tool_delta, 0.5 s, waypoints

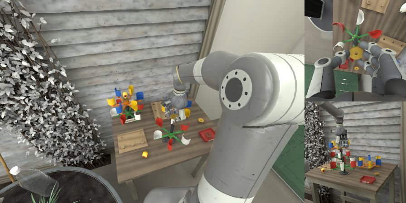R 135 573 500, 0 100 0, -44 0 90, 36, tips 0 -28 175, 30 21 177, 0 32 179, -30 19 176. Base. Camera 841, 0 68 74, 100 0 0

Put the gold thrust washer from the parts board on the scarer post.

R500499507500500500485t500508498i500500500m500487497r500500500
